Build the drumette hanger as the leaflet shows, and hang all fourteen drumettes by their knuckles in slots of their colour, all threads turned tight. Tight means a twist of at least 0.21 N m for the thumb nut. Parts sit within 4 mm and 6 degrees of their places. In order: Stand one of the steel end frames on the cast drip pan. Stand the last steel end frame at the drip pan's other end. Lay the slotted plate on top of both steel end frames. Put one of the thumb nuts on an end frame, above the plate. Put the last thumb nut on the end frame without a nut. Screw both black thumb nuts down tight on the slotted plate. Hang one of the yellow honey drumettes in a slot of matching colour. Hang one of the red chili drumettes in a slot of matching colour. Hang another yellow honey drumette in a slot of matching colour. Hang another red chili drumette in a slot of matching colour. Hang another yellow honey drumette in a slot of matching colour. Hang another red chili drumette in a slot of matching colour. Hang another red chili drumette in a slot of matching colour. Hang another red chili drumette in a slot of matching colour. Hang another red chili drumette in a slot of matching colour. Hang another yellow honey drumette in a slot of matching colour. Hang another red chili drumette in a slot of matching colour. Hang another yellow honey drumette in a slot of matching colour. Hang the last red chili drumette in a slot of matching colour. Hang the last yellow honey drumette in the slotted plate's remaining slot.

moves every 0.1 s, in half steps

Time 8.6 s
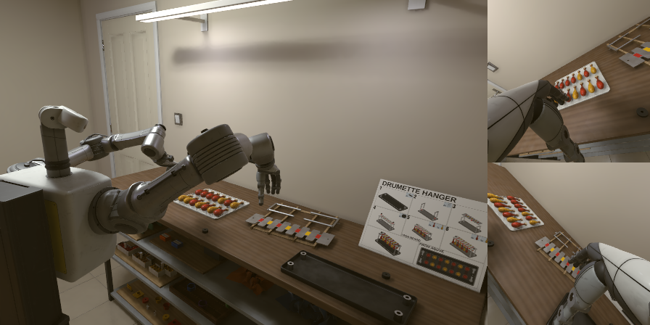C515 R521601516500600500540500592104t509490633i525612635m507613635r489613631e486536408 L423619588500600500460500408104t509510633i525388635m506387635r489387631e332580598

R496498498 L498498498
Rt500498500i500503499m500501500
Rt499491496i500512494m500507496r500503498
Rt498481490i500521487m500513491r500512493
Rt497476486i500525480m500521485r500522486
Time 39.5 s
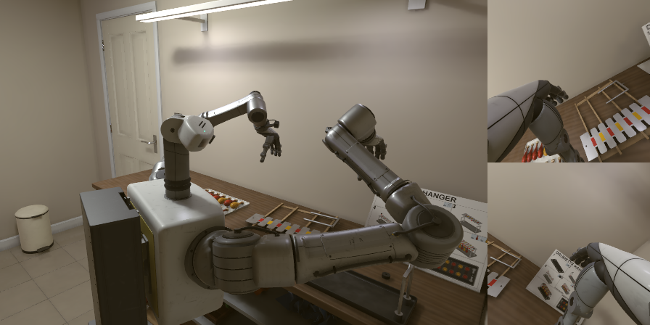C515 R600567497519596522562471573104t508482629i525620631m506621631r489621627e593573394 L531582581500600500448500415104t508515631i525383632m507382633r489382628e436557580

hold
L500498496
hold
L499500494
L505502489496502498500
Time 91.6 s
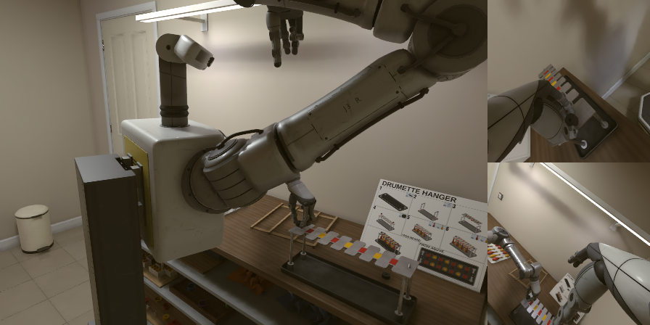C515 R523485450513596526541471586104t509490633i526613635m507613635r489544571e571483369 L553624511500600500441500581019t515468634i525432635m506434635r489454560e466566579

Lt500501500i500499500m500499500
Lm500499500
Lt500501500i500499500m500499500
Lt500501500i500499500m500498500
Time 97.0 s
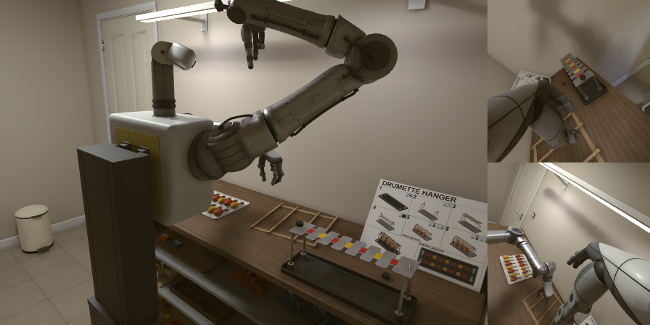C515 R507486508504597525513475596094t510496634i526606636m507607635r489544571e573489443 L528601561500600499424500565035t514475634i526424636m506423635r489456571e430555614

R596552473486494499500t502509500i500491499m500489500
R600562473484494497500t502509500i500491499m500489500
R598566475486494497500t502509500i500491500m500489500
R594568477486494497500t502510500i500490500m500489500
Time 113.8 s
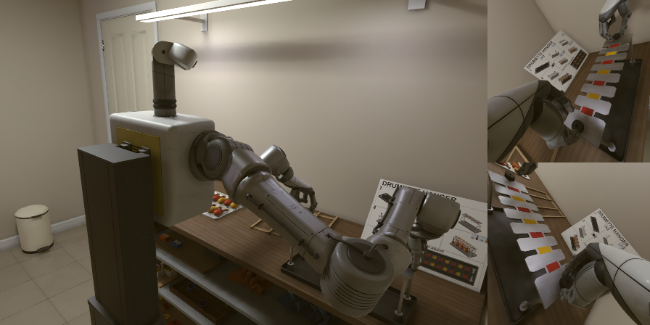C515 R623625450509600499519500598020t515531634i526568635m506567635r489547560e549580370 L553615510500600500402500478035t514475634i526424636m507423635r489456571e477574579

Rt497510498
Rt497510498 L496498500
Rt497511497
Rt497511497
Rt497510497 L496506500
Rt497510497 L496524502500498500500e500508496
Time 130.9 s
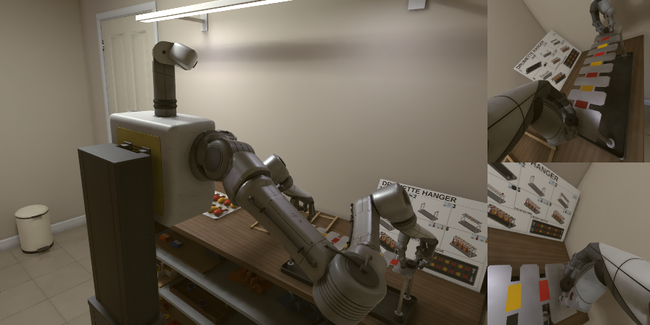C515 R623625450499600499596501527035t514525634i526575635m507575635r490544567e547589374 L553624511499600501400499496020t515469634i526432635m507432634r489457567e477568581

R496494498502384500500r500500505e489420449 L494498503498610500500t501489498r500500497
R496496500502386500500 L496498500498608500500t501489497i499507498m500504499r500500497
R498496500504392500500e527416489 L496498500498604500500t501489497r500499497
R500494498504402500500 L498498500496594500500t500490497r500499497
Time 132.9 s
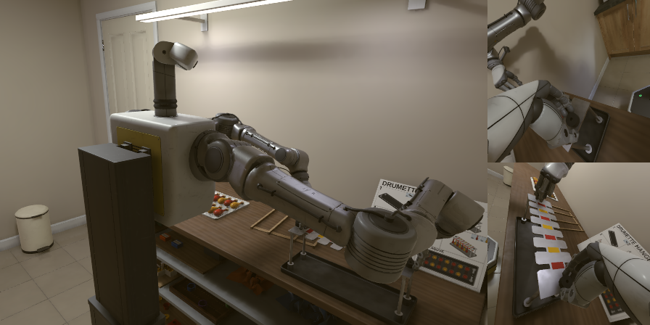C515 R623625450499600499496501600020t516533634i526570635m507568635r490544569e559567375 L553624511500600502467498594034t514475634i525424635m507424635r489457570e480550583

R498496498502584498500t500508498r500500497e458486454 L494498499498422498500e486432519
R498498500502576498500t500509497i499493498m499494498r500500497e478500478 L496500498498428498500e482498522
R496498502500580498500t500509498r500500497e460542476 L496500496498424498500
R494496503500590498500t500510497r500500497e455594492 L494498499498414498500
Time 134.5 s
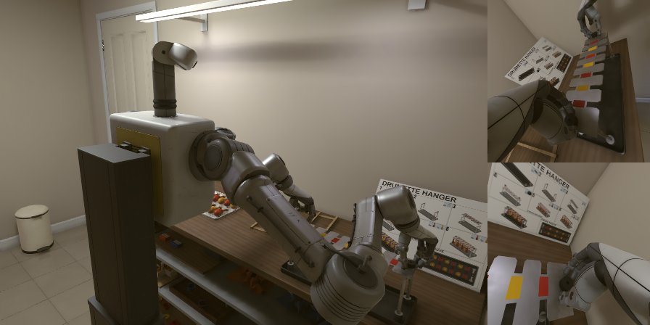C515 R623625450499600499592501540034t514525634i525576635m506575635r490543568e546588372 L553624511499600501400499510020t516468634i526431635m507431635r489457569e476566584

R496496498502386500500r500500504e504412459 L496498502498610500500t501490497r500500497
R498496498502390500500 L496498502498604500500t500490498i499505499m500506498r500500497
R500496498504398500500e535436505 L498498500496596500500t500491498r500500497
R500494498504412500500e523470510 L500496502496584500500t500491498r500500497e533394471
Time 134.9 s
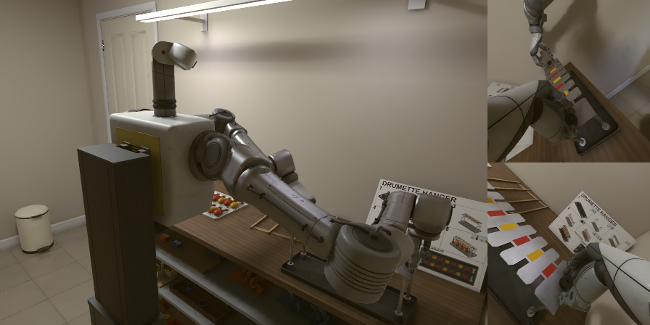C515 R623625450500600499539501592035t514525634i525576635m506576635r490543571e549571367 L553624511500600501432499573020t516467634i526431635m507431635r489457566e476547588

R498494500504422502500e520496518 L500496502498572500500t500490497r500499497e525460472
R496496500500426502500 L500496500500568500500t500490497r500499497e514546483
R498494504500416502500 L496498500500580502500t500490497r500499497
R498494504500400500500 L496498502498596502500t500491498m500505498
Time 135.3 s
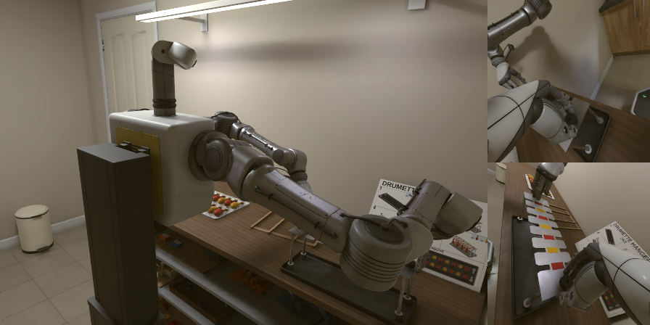C515 R623625450500600500483500599035t514525634i525576635m506576635r490543571e557570374 L553624511500600502479498598020t516467634i526431635m507431635r489455562e479549584

R496496502500388502500t501504500i500497500m501497500 L496496498498606502500t500496499i500502499m500502499r499500500
R498496498500386502500i500496500 L498496496498610502500t500501500i500499500m500501500r500500502
R496494498500416502500t501504500m500496500 L495496494498582502500m500499500
R496494498498460500500t500503500i500496500m500496500 L494496497500538502500t500501500
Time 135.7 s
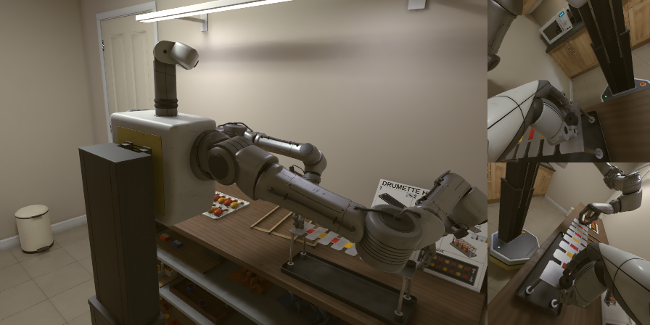C515 R623625450500600501428499569028t515529634i525573635m507573635r490543571e570572390 L554624511500600500538500592022t516468634i526429635m507430635r489455563e488558569

Rt500503500i500499500 L492496499t500501500i499500500m500499500
R492494501498500500500t500503500i500501500m500496500 Lt500502500i500499500m500498500
R494498501500534500500t500501500i501500500m500500501 L494498501500468500500t499506500i500495500m500494500r500501501e490496521
R498500498500578500500t500503500i500497500m500499500r500500499 L498500500500426500500t499506500m500495500r500501504
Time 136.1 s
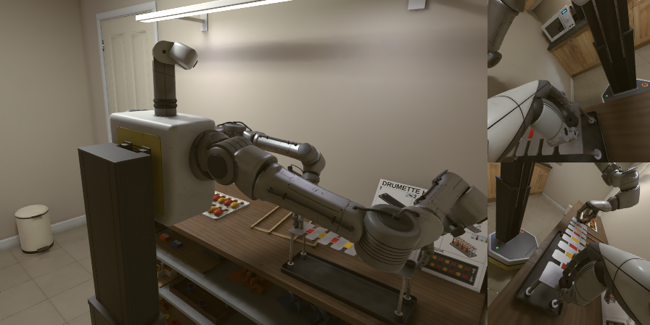C515 R623625450500600500430500572023t515531634i526573635m507569635r490543571e569571390 L553624511500600500535500594028t515471634i526427635m507427635r489456564e488557570

R496498496500606500500t500507498i499494499m500497499r500500497 L498498500500400500500r500501506e447472581
R494496499500612500500t501510497i499494498m500495498 L494496499500392498500t500501500r500500505
R494496499502604498500t501510497r500500497 L494496499500400496500r500500504
R496496498502588498500t501510498i499494499r500500497 L494496501498416496500e486418521
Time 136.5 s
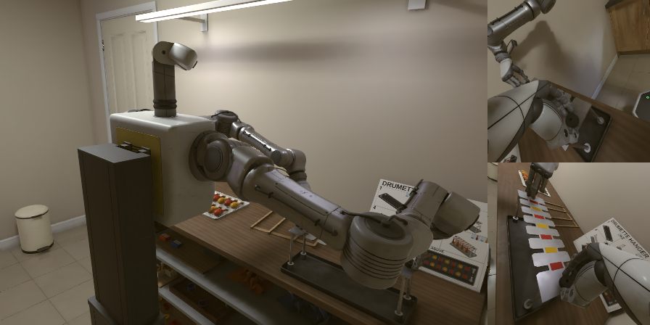C515 R623625450499600499505501600021t516533634i526570635m507569635r490544568e557568373 L553624511500600502458498591035t514475634i526424635m507424635r489456570e479547584

R498496498502578498500t500510498m500495498r500500497 L496498498498428498500e488464517
R498496500502578498500t500510498r500500497e465510471 L494500499498428498500
R496496502500584498500t500510497r500500497e462550481 L494502497498420498500
R496496502500592498500t500510497r500501497 L496498500498412496500
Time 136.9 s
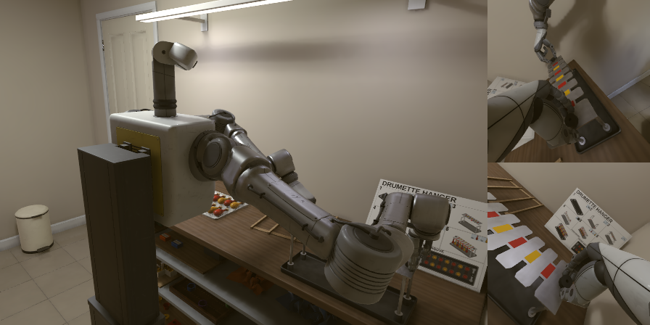C515 R623625450499600499559502581020t516532634i526570635m507568635r490544564e549570366 L553624511499600501417498556035t514475634i526424635m507424635r489457571e475548588

R496496502502602498500t500510497r500501497e477584514 L498498498500404496500
R498496502502612498500t500509498i500496499m500497499 L498498498500394498500t500499500i500502500m500502500
R498496502500618496500t500503500i500499500m500499500r500500501 L498498498502390498500t501495500i500505500m500505500
R498496502498614496500t500499500i500501500m500501500r500499502 L498498498502392498500i500505500m500505500
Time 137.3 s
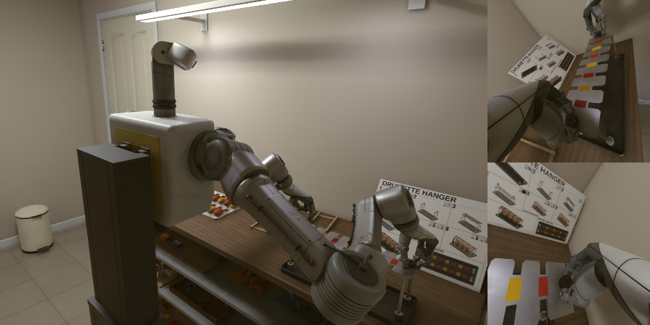C515 R623625450499600500599501515022t515531634i526570636m507569635r490544562e546587371 L553624511499600500401499486029t515472634i526427636m507427635r489457571e476566584

R498494502500576496500 L498498498502428498500t501496500i500505500m500505500
R498496502500532498500i500502500m500501500 L498498500502470498500t501496500i500504500m500504500
Rt500501500i500502500m500502500 L496500500502494500500t500501500i500501500m500501500
Rt500499500i500503500m500503500 Lt500496499i500501499m500501499
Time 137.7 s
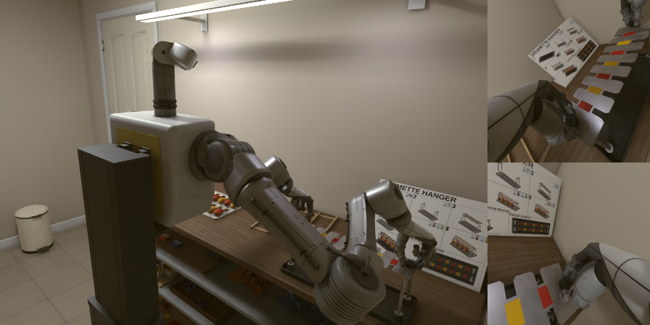C515 R623625450500600500600500492026t515529635i526572636m507570635r490544563e549593378 L553624511500600500407500463024t515470634i526431636m507431636r489457571e480571577

Rt499496499i500505500m500506500r500500502 Lt501492498i499503499m500503498r500500497
Rt499496499r500500505 Lt501489497i499505498m500505498
R498498500500486500500r500500506 L498498500502512500500t500490498r500500497e499486508
R498498500500446500500r500500505 L498498500500552500500t500490498r500500497
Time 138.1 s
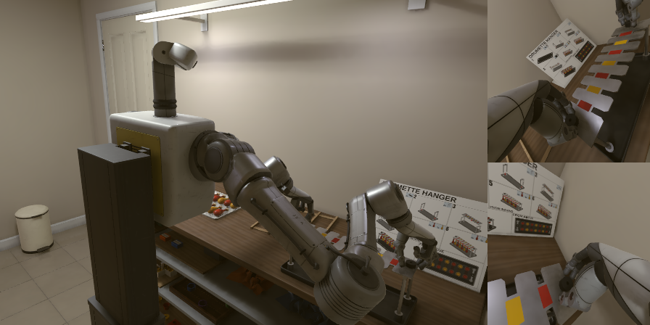C515 R623625450500600500600500500035t514525634i526576636m507576635r490543569e549592377 L553624511500600501405500470020t515469634i525432635m507432635r489456568e480570577

R496498500500406500500 L496498500500590500500t500490498r500500497
R494496499500386500500r500500502 L494498503500610500500t500490498r500500497e467440557
R496494498502384500500 L494498503498610500500t500491498r500499497
R500496498502390500500e520406480 L496498500498606502500t500491497i499505499r500499497
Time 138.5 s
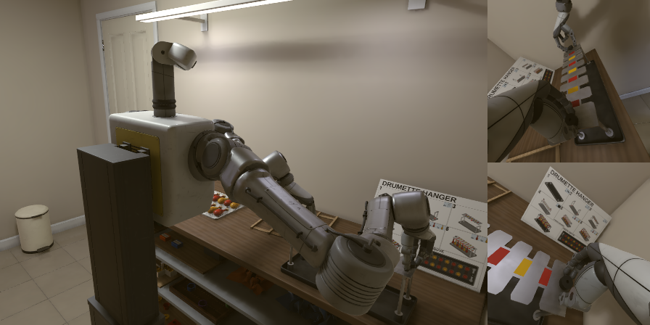C515 R622625450499600498571502570035t514525634i526576636m507576635r490543571e546576366 L552624511499600501410499543020t516468634i525431635m507431635r489456564e474558588

R502496498504398500500 L498500500498600502500t500491497r500499497
R500494500504410502500e538458521 L500498502496586500500t500491498
R498494500502422502500e526488520 L500496502496572498500t500491498r500499498e525446472
R496494502502428500500 L500496500498566498500t500491498e513532487
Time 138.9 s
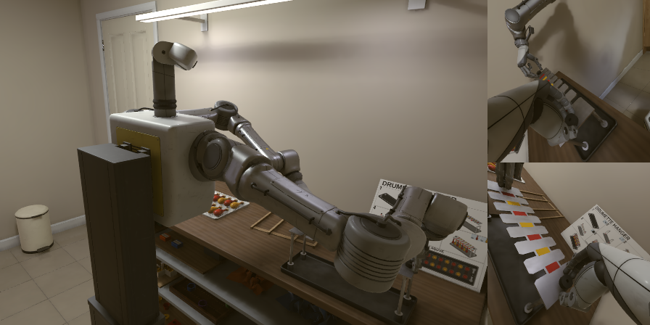C515 R623625449500600499518501598035t514525634i526576636m507576635r490543571e553566369 L553624511500600501449499586020t516468634i525432635m507431635r489455561e478539585

R494494503500420502500 L496498500500574500500t500491498i500505499r500498499e509590487
R496494504500404502500 L496498502500590502500t500491498
R498494504502392502500t500502501i500496500m500498501 L496498500498604502500t500495499i500503499m500503499r500499500
R496498500502386502500t501505501i500494500m500496501 L498498496498610502500t500499500i499500500m500501500r500501500
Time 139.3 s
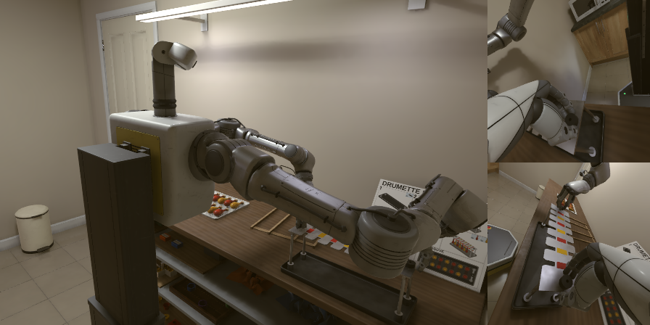C515 R623625450500600500451500587033t514526634i526575636m507575635r490543571e564569381 L553624511501600500511500599021t516468634i526431635m507431635r489453560e482555579

R498496498500404502500t501504500m500495500 L498498496500592502500t500501500i499499500m500499500e560518406
R496494500498446500500t501505500i500494500m500494500 L496498496500552502500t500501500
R494494501498482500500t500502500i500499500m500498500 Lt500501500i500500499m500499500
Rt500504499i499497499m499498499r500500499 Lt500501500i500499500m500499500
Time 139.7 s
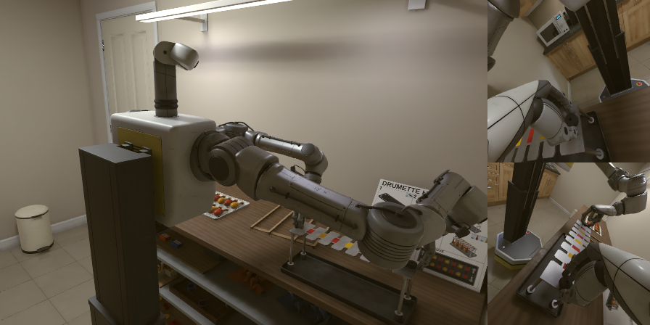C515 R623625450500600500425500566024t515530634i526570636m507570636r490543571e571570391 L553624511500600500542500591024t515470634i525429635m507430635r489454560e489557568

R492496501500522500500t500507498i499497498m499498498r500500497 L492498501502480500500t499505500i500496500m500496500
R496500500500566500500t500507498 L496498500502438500500
R498498498500600500500t500508498i500496499m500497499r500500497 L498498500500406500500m500496500r500501501e451476577
R496496496500612500500t500508498i499495499m500496499r500500497 L496496500500394498500r500501505
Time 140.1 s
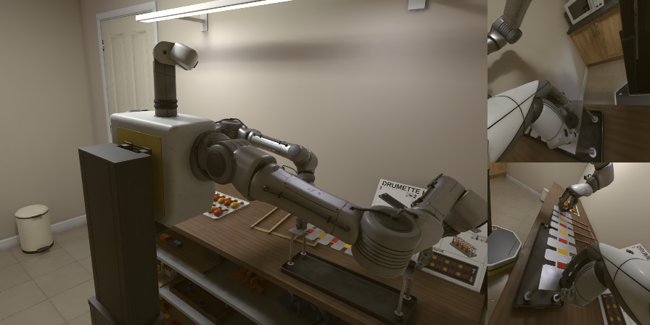C515 R623625450500600499456501590021t516532634i526570635m506569634r490543568e565569382 L553625511499600501506499600032t515474634i525426635m507426635r489455560e484555577

R496496498500606498500t500510498i499494499r500500497 L496496500500398498500i500499500m500498500r500501507e467426551
R496498498502590498500t500510498r500500497 L496498498498412496500i500499500r500500507e484410524
R498498498502578498500t500510498m500496499r500500497 L496498498498426496500i500499500r500501506e486444517
R498498500502574498500t500509498r500501497e467490467 L494498499498432498500e480510526
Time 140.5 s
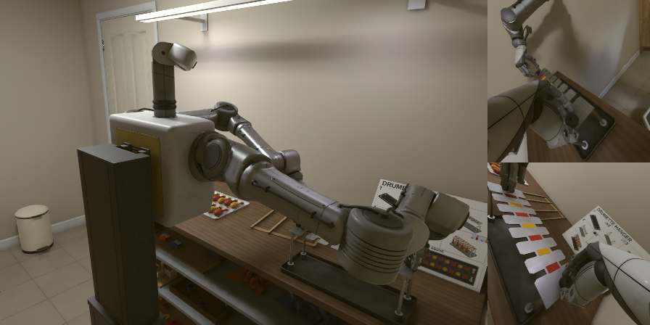C515 R623625449499600499527501596020t516532634i526569635m506569635r490544564e554563369 L553624511499600502441498580034t514474634i525425635m507424635r489456570e479540585

R496500502500580498500t500509498r500501497e462548479 L494498497498426498500
R494498503500588498500t500510497e457604494 L496500498500418496500r500500501
R496498502500598498500t500510497r499501498e465614511 L498498498500406496500
R498500500500608498500t500510497 L500498498500396496500
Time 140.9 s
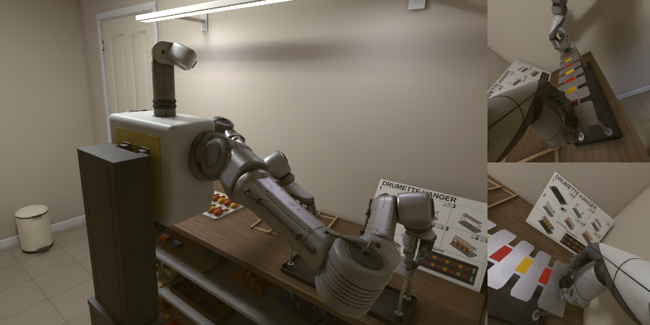C515 R622625450499600499580501561020t516532634i526569635m506568635r489545561e546577367 L552624511499600500405499531034t514474634i525424635m507424635r489456571e474555588

R498498500500614498500t500505499i499497500m500498500 L500498498500390498500t500497500i500502500m500503500
R500498500500618498500t500500501i500501500m500501500r501499501 L500498498502388498500t501496500i500504500m500504500
R500498502500594496500t500499500 L498498500504412498500t501496500m500504500e539538440
R498498502498550498500 L498498500504454498500t501496500i500504500m500504500
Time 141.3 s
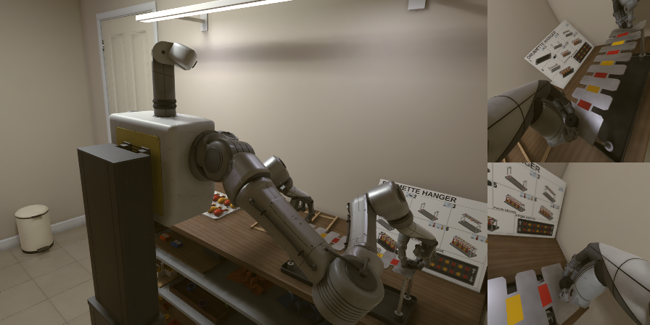C515 R623625450500600501600500494023t515530635i526569635m506569635r490544562e548592377 L553624511500600500406500465026t515471634i525428635m507428635r489456571e479569579

Rt500500499i500502500m500501500 Li500504500m500504500
Rt500500499m500502500 Lt500501500i500499500m500499500
R496498500500474500500t499496500i500505500m500505500 L496498498502524500500t500496499i500500499m500500499r500500499
R496498500500430500500t499495500i500505500m500506500r500499505 L498498498500566502500t501492498i500502499m500502499r500500497
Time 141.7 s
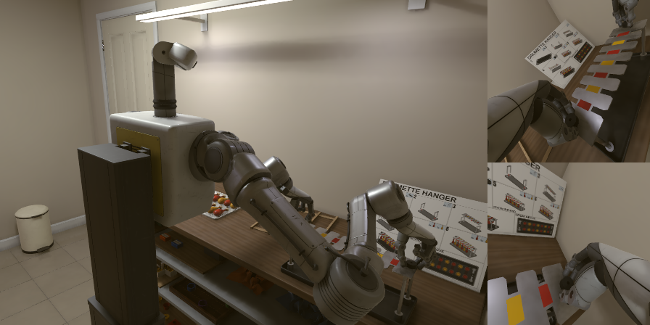C515 R623625450499600500600501504029t515528634i526573635m506573635r490544562e549593377 L553625511500600501403500474024t515470634i525429635m507429635r489456571e480569578

R496498498500396500500r500499506 L496498500500598502500t501489498i500505500m500505499e463454560
R496496498500384498500r500499506 L496496502498610500500t501490498i500505500m500505499r500500497
R498496498502386500500r499500505e507408463 L496498502498610500500t500491498i499505499r500500497e483418538
R500496498504394500500 L496498500498602500500t500491498i499507498m500505499r500500497
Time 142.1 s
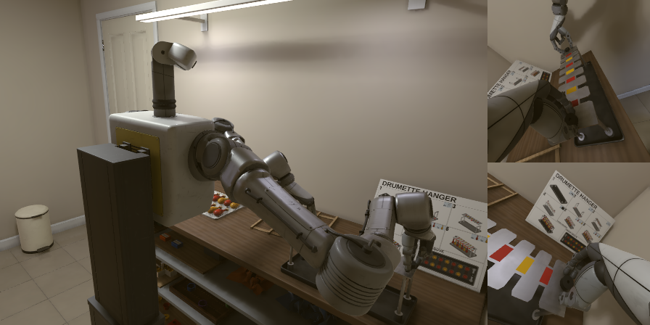C515 R622625450499600498567502574035t514525634i526576635m506576635r489543570e546577367 L553625511499600502412499548020t516467634i525430635m507432634r489456566e474556588

R500496498504404500500e535434507 L498498500498594500500t500491498r500500497
R500494498502416500500r500500501e523468510 L500498502498580500500t500490498r500499497e533392467
R498494500502426500500 L500496502498568500500t501490497r500499497e525462472
R496494502502430502500 L498496500498564500500t501490497r500499497e511540489
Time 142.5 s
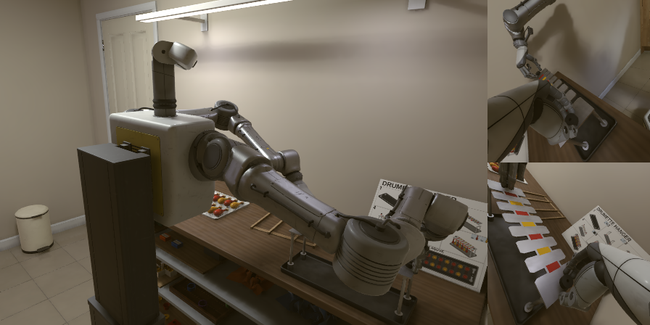C515 R623625449500600499515500599035t514525634i526576635m506576635r489543571e553568369 L553624511500600501450499587020t516467634i526431635m507432635r489455563e479538585

R496494504500420502500 L496498500498576502500t501490497e512600483
R496496504500402502500 L496498502500594502500t500491498r500499498
R498494502500388502500t500503500i500497500m500497500 L496496500498608502500t500495499i500503499m500502499r500499500
R498498498500382502500t501504500i500496500m500496500 L498498496498612502500t500501500i500501500m500501500r500500501
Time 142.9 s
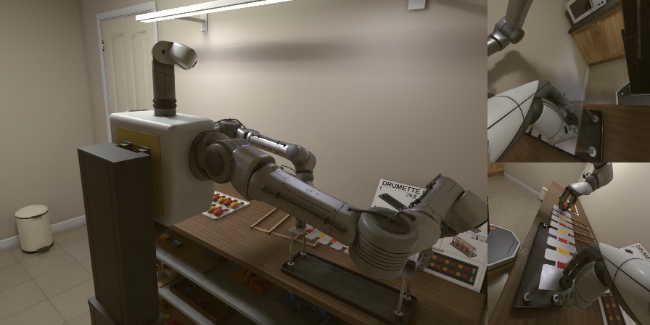C515 R623625450500600500457500590034t514525634i526575635m506576635r489543571e564570382 L553624511501600501504499600020t516467634i526430635m507432635r489454561e483555578

R498494498500410502500i500496500m500496500 L497496494498586502500i500499500m500499500
R496494500500454502500t501503500i500496500m500496500 L496496496500544502500t500501500m500499500r500501501
R492494501t500503500i500501500m500496500 Lt500501500i500499500m500498500
Rt500503500m500496500 Lt500502500i500499500m500498500
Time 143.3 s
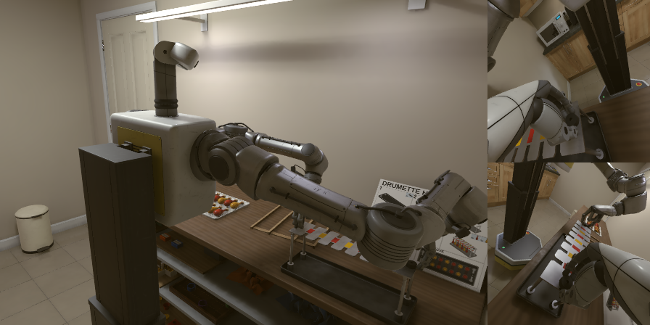C515 R623625450499600500425499566025t515530634i526572635m506570635r489543571e571571391 L553624511500600500542500591023t515469634i526428636m507431635r489455562e489558568

R494496501500530498500t500503500 L494498501502472500500t499505500i500495500m500494500r500500501e488496519
R496500498500574500500t500501500i500498500m501500500 L496500500502430500500t499505500i500496500m500494500r500501505e467488557
R496498496500604500500t500504499i499496499m500499499r500501499 L496500500500400498500r500501506
R496496496500614500500t501509498i499493499m500496499r500500497 L494498501500392498500r500501506e451458575
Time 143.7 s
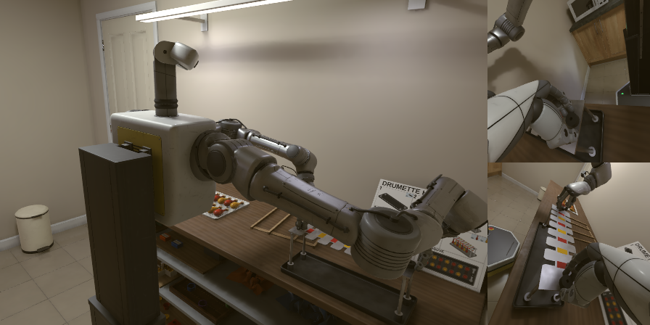C515 R623625450499600499468501595022t516532634i525571635m507569635r489544570e564569381 L553625511499600502493498600034t514474634i526424636m507424635r489456567e483555578

R496494498500606498500t501510497m500495498r500500497 L494496499498400496500r500500504e468422549
R496496498502590498500t500509497m500494498r500500497 L496496498498414496500r500500503
R498496498502578498500t500509498i499495499r500500497 L496496498498426498500e484468522
R498498500502578498500t500509498i499494499r500500497e463510467 L494500499498428498500
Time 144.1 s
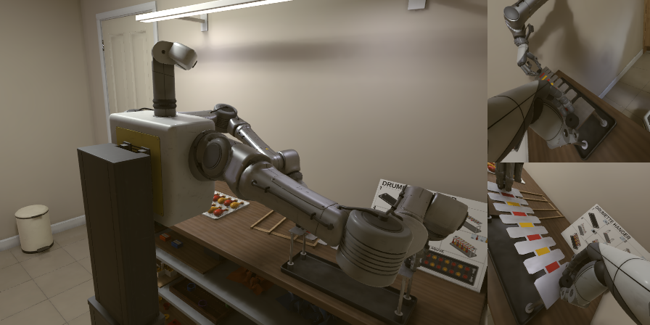C515 R623625450499600499524501597020t516533633i525570635m507568635r489544567e554564369 L553624511499600502443498582034t514475634i526424636m507424635r489456571e478542586

R496496502500586498500t500509498r500501497e456574484 L494500499498420498500e472582525
R494496503500594498500t500510498i500496499r500501497e454614500 L496498498498410496500
R496496502500604496500t500510497r500501497 L498500496500400496500
R498496500500614496500t500508498i500497499m500497499 L500496496502392496500t500499500i500502500m500501500
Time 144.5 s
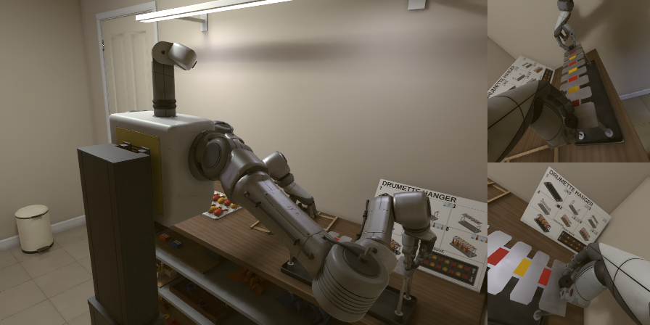C515 R622625450498600499578502563020t516532634i526569635m507567635r489544563e545581368 L553625511499600500406499534034t514475634i526424636m507424635r489456571e474560588

R500496500500618496500t500503499i499499500m500499500r500500501 L500496498502388498500t501495500i500505500m500504500e531566445
R500496502500614498500t500499500i499500500m500501500 L498498498502394498500i500506500
R498494504500576498500i500501500 L498498498502428498500t501496500i500506500m500505500
R498496504500532498500m500501500 L496500500t501496500m500505500
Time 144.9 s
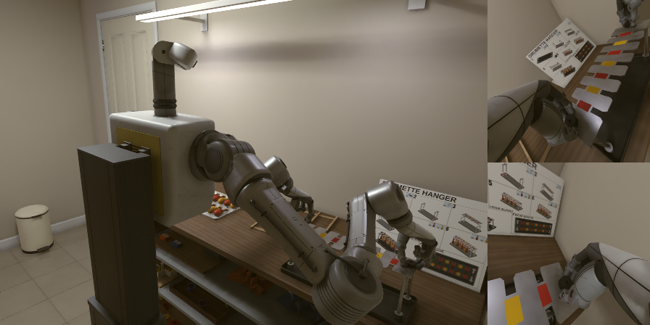C515 R623625450499600501600501493023t515530634i525570635m507568635r489544564e549594378 L553624511500600500407500464024t515470634i526431636m507429635r489456571e479571578

R496496502498508498500t500500499i500502500m500502500 L496498500502494500500t500501500i500501500m500501500
R496496500t500499500i500503500m500503500 Lt500497499i499502499m500500499
Rt499496500i500505500m500507500r500499502 Lt500492498i499504499m500502499r500500497
R498498500500496500500t499495500r500499505 L498498500500502500500t500493498m500502499
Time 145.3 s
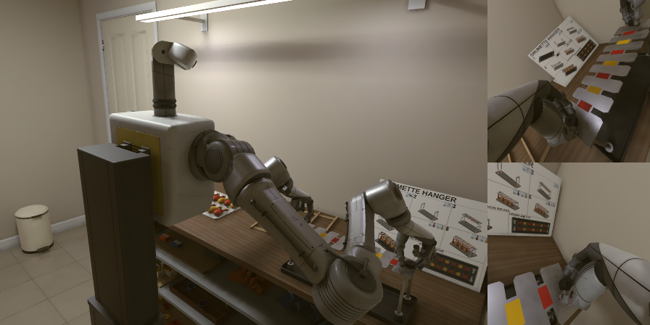C515 R623625450500600500600500492031t515527634i525574635m507573635r489544565e549595379 L553624511500600500407500464021t515469634i526432635m507431635r489456569e480571577

R498498498500462500500i500503500r500499506 L498498500500536500500t500497499i500502499m500501500r500500497e488480525
R496498498500418500500t500499500 L496498500500578500500t500496499r500500497
R496496498500390500500r500500503 L494498503500604500500t500495499i499502499r500500497e463448562
R496494498502384500500e491416449 L494498503498610500500t500493499m500501500r500500497
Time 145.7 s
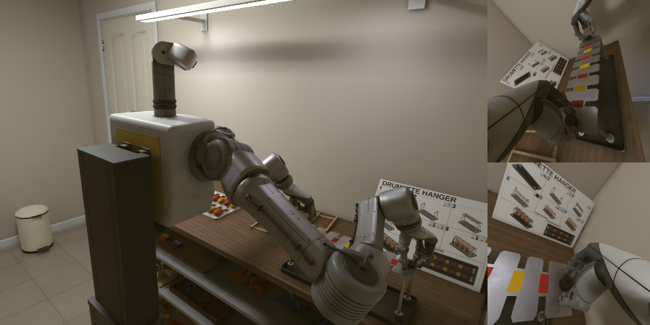C515 R623625450499600498592501539035t514524634i525576635m507576635r489543570e546586370 L553624511499600501400499508021t515469633i526432635m507430635r489456566e475565585

R498496498502388500500t500501500 L496498502498608500500t500493499i499503500m500503499r500499497
R500498498504394502500e529418491 L498498502498602500500t500493498i500505499m500504498r500499497
R502496498504404502500 L498498502498592500500t500493498r500499497
R500494500504416500500e525472514 L500498504498578500500t500491498i499506499m500505499e533412469
